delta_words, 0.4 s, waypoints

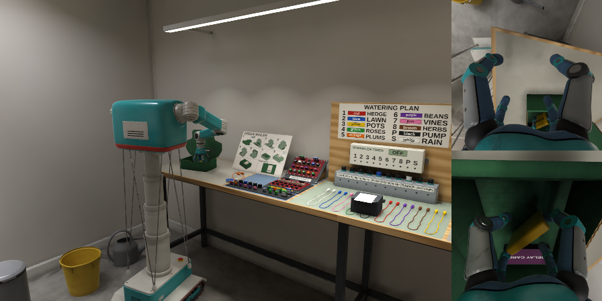R -195 566 2350, 0 100 0, -96 0 -28, 65, tips 0 -39 124, 42 0 123, 0 39 123, -42 0 123. L -494 476 2435, 1 100 0, -28 1 96, 96, tips 0 55 123, 55 0 123, 0 -55 123, -55 0 123. Base. Camera 1454, 0 20 98, 100 2 0

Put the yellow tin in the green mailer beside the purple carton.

R right 15 down 13 away 5 open 1t500499500i476500494m500500500r525500494 L right 0 open 1t500500500r500500500
